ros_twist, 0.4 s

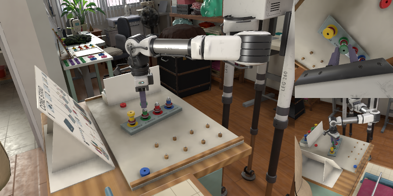R 691 -52 97, 0 -1 -100, -43 -90 1, 27. Base. Camera 1040 666 501, -41 -80 -44, -86 50 -10

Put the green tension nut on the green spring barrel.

twist: {linear: {x: 0.000, y: 0.000, z: -0.018}, angular: {x: 0.00, y: 0.00, z: 0.00}}
gripper: {position: 0.000}
cmd_vel: {linear: {x: 0.000, y: 0.000}, angular: {z: 0.000}}
